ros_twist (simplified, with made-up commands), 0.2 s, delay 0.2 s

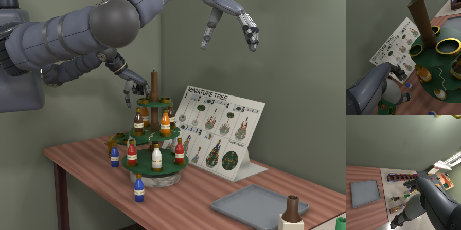R 554 -356 1295, 0 0 -100, 90 -45 0, 96, tips 15 -12 123, 21 106 124, 4 106 125, -13 107 122, -28 104 102. L 481 201 1027, 0 0 -100, -100 6 0, 41, tips 15 -19 125, 24 -74 126, 6 -75 125, -10 -41 64, -21 -39 58. Base. Camera 34 -1324 1409, 35 90 -26, 93 -36 0

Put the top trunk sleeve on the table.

right_twist: {linear: {x: 0.000, y: 0.000, z: 0.000}, angular: {x: 0.00, y: 0.00, z: 0.00}}
right_gripper: {position: 0.096}
right_thumb: {thumb_x: 0.000, thumb_y: 0.000, thumb_z: 0.000}
right_index: {index_x: 0.000, index_y: 0.000, index_z: 0.000}
right_middle: {middle_x: 0.000, middle_y: 0.000, middle_z: 0.000}
right_ring: {ring_x: 0.000, ring_y: 0.000, ring_z: 0.000}
right_little: {little_x: 0.000, little_y: 0.000, little_z: 0.000}
left_twist: {linear: {x: 0.080, y: -0.105, z: 0.178}, angular: {x: -0.03, y: -0.02, z: -1.20}}
left_gripper: {position: 0.040}
left_thumb: {thumb_x: 0.000, thumb_y: 0.000, thumb_z: 0.000}
left_index: {index_x: 0.000, index_y: 0.000, index_z: 0.000}
left_middle: {middle_x: 0.000, middle_y: 0.000, middle_z: 0.000}
left_ring: {ring_x: 0.000, ring_y: 0.000, ring_z: 0.000}
left_little: {little_x: 0.000, little_y: 0.000, little_z: 0.000}
cmd_vel: {linear: {x: 0.000, y: 0.000}, angular: {z: 0.00}}
